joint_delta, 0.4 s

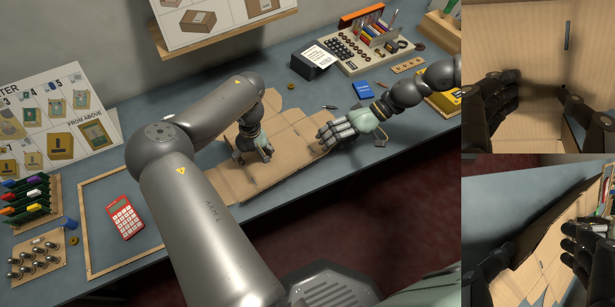R joints 84 57 -119 104 -19 18 54, 497 -136 58, 10 74 -67, 8 67 74, 60, tips 0 -39 145, 23 38 147, 0 38 147, -23 38 146. L joints 87 15 -111 75 -67 2 61, 576 91 20, 0 0 -100, 0 100 0, 51, tips 0 35 144, 23 -35 146, 0 -34 146, -23 -34 146. Torso joints 755. Base. Camera 179 243 763, 51 -11 -85, -38 -92 -11

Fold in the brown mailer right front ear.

R533419497426476567503500t500499500i500500500m500500500r500500500 L494491492489495499499504t500503501i500499501m500498501r500498501 B500500500
